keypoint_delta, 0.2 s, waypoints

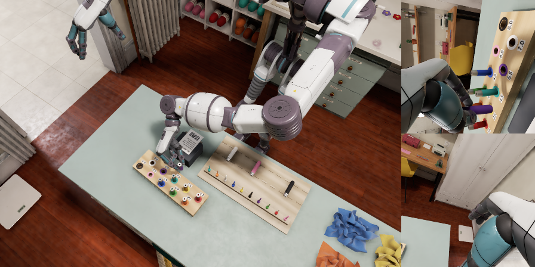R -312 656 691, 0 100 0, -83 1 -56, 119, tips 21 -13 152, 30 130 154, 6 130 155. L -81 1107 467, 51 67 -54, 74 -3 67, 2, tips 22 -42 153, 25 -73 155, 8 -56 79. Base. Camera 1242, 1 87 49, 100 -1 0

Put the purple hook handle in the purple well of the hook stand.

R500500501501500499501500499t500500500m500500500 L442522513503487489511484494t501490498i501510497m500500500
